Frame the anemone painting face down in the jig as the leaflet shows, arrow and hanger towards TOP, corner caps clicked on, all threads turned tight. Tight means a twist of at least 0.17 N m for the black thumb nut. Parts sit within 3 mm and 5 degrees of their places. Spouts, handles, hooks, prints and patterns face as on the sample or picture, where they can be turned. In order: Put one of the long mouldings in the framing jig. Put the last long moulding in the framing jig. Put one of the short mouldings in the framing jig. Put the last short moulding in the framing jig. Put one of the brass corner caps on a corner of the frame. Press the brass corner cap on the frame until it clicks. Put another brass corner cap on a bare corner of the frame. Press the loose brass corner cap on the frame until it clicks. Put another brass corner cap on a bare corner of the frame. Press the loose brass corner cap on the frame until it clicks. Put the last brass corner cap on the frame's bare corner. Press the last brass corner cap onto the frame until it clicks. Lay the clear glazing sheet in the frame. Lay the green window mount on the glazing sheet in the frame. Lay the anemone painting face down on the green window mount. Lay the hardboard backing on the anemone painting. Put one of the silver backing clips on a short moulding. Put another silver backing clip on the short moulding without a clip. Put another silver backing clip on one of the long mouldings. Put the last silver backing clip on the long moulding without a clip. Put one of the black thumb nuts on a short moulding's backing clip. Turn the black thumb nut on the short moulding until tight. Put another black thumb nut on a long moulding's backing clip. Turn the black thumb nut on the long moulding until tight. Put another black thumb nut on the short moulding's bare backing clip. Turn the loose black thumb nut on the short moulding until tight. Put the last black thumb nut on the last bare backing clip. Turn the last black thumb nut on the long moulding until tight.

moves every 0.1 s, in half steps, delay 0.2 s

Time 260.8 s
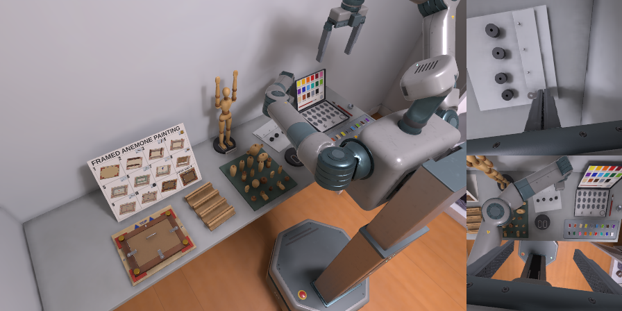C550 R595636491500600499588500547128e676586508 L571773557500600500430500571002e547684478

L438382423500546498500e382424447
L436382419498548498500
L436384417498550500500
L436384417498550500500
L434384417498550500500
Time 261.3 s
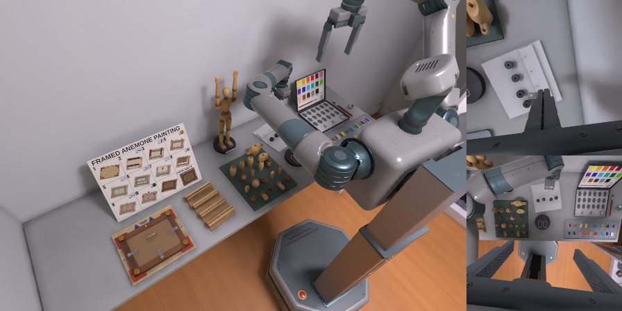C550 R595636491500600499588500547128e676586509 L561750546500600501449499586002e524668469

L434384417498548500500e421434430
L434384417498548500500
L436384419498550500500
L436384419498550500500
L436384419498550500500
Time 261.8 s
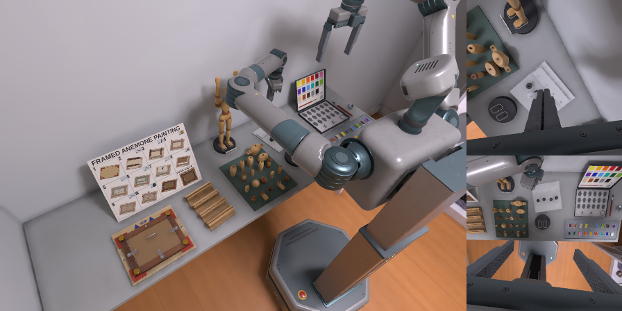C550 R595636491500600499588500547128e676586508 L548729530500600501480499598002e507655455

L434384419498550500500
L434386417498550500500e452448422
L430400413498548500500e452456418
L427420406498548502500e450468412
L419450398498548502500e445490402
